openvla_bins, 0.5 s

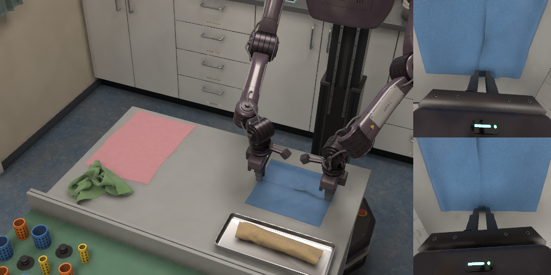R 179 126 1782, 7 71 70, -41 66 -63, 15. L 389 182 1705, 6 70 71, 41 -66 62, 15. Base. Camera 2069, -1 -78 -62

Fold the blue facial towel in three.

125 131 122 116 124 133 36 125 131 123 115 125 132 34 128 128 128
